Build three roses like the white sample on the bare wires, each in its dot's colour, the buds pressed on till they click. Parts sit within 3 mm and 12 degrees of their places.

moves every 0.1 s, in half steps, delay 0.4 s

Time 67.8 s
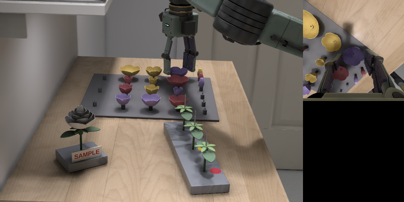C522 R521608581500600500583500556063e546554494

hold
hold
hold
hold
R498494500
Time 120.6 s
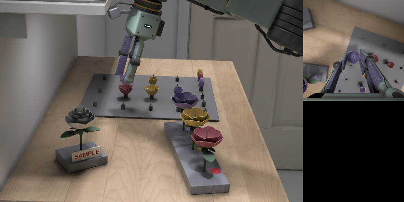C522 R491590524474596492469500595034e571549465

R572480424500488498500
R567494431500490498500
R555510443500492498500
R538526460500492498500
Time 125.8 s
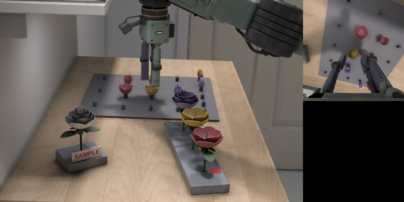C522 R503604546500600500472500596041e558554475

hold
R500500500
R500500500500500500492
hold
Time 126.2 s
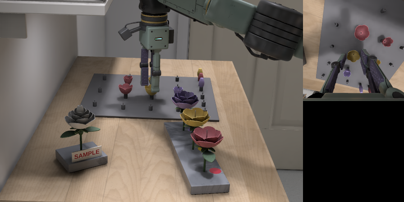C522 R503607546500600500472500596041e557556475

R500500500
hold
R500500500500500500497
hold
hold
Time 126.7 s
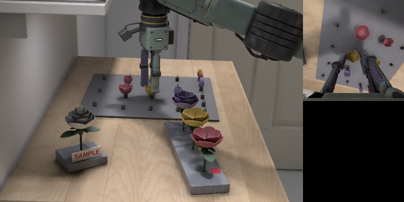C522 R503607546500600500472500596035e557556475

R500492500
R500482500
R500462500
R502442496
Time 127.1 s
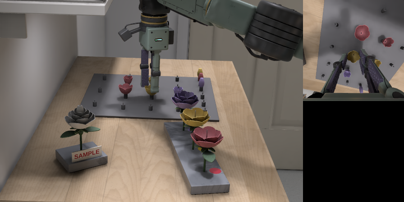C522 R503607546500600500472500596034e557556475

R507426474500498500500
R513426447500496500500
R522438421500494500500
R525456405500494498500e558496449
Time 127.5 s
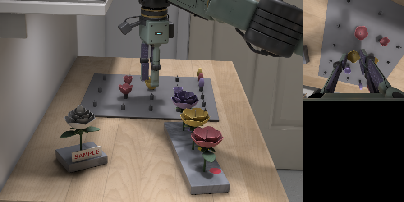C522 R503600546500600500472500596034e558552475

R529468394500492498500e561504445
R529472394500492498500
R529476396500492500500
R529480392500492500500
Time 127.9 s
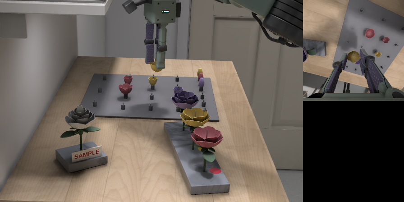C522 R507587531500600500468500595034e568548468

R529484392498492498500
R529488394498492498500
R529494392500492500500
R531498390500492500500e567506473
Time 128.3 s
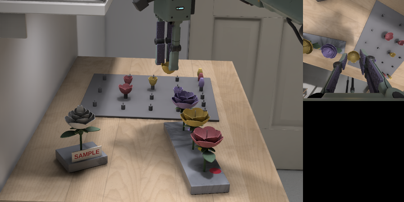C522 R513581508499600501463499593034e583549457

R527502403498492500500e565488485
R522508417498494498500e554490489
R515520441498496498500e533508488
R508530466500498500500
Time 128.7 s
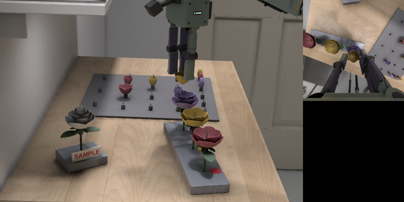C522 R519580485500600501458499591034e596551450

R503522486
hold
hold
hold
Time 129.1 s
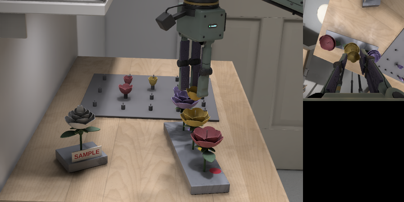C522 R523583472500600500455500589034e605552448

R500504500
R500508500
R500510500
R500510500
R500510500
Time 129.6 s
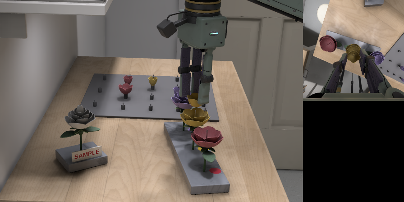C522 R523584472500600500455500589034e605553447

R500510500
R500516500
R500520500
R500516500
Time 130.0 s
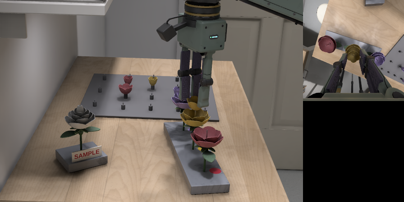C522 R523586472500600500455500589034e605554447

R500508500
hold
hold
hold
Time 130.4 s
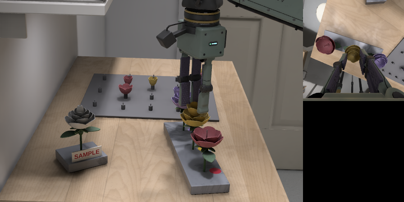C522 R523590472500600500455500589034e606555446

R500500500500500500507
hold
hold
hold
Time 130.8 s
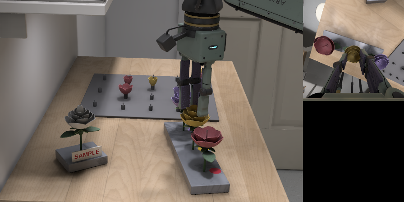C522 R523591471500600500455500589034e606556446

R496486506
R493462514
R482456537498502504500
R467472570496506508500
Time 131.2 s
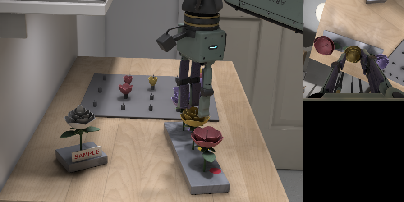C522 R523591471500600500455500589041e606556446

R455490594496508510500
R451500602496508510500
R451506600496506510500
R451510602496506510500
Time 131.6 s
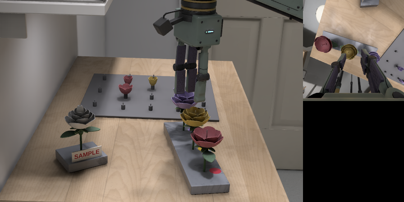C522 R519584479497600499456500590041e601551449

R451512602496508510500
R453516600497508512500
R451522600497508512500e426516538
R453526598498508510500e420532538
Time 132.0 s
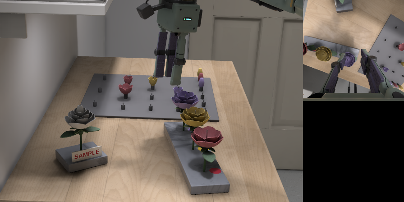C522 R509584501490599496461500592041e588547456

R453530598498508510500e424522546
R453528598497506512500e433506555
R456530592496506510500
R462536580496506508500
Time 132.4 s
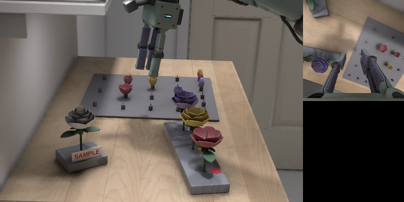C522 R499589522483598495467499594041e572549464

R471540557498504508500
R484540533
R493532514500502502500
R496518504
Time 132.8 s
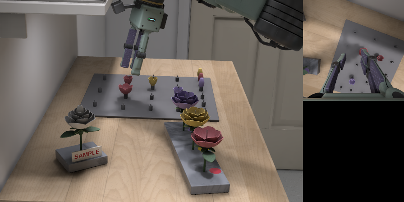C522 R489596542476597492471500596041e559550476

hold
hold
hold
R500512500
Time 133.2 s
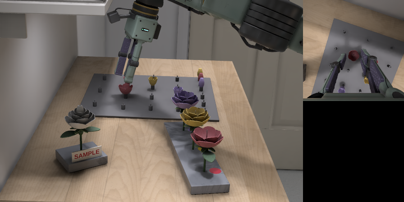C522 R487602547474596492472500596041e556553479

R502526500
R502530500
R500524500
R500512500
R500504500
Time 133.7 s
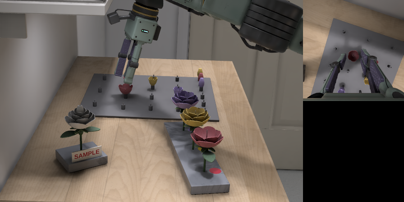C522 R487604547474596492472500596041e555554478

hold
R500500500500500500492
hold
hold
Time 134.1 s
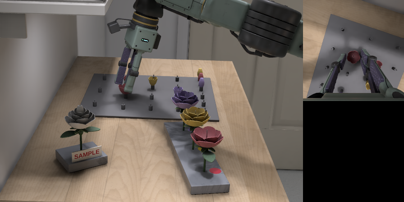C522 R487608547474596492472500596041e555555478

hold
R500500500500500500497
hold
hold
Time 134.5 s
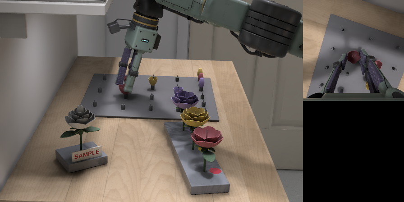C522 R487608547474596492472500596035e555555478

R500494500
R500482500
R500460498
R502440494
R511426471500498500500
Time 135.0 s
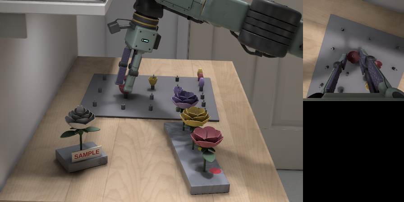C522 R487608547474596492472500596034e555555478

R523424445500496500500
R534440418500494500500
R539458404
R541470396500494500500e569502437
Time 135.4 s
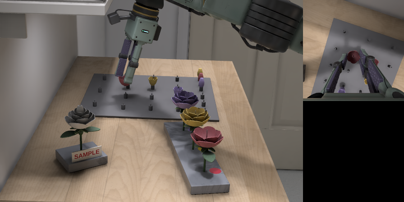C522 R487598546474596492472500596034e558550478

R543472396500494498500e571506440
R543474398500494498500e572508446
R545478394498494498500
R543482394498494500500
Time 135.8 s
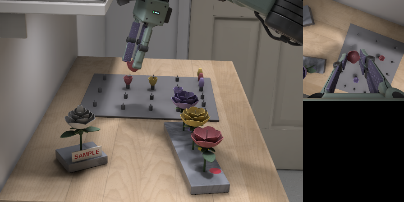C522 R495587528473596492469500595034e572547466

R543486396500494500500
R543492396500494498500
R545496394500492498500
R545498392
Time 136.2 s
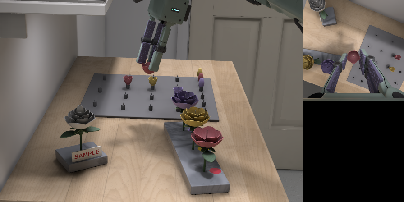C522 R504581506474596490465500594034e588549455

R543500394498494500500
R543502394498492500500
R543502398500492500500
R539506404e562512491
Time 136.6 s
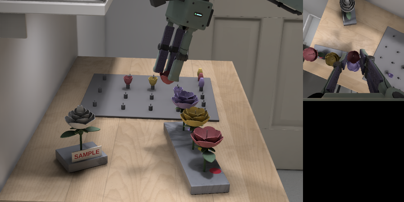C522 R513579484475596490460499592034e604553447

R536512416498496498500e558496499
R523522443498496498500e542500500
R514528467
R505522486
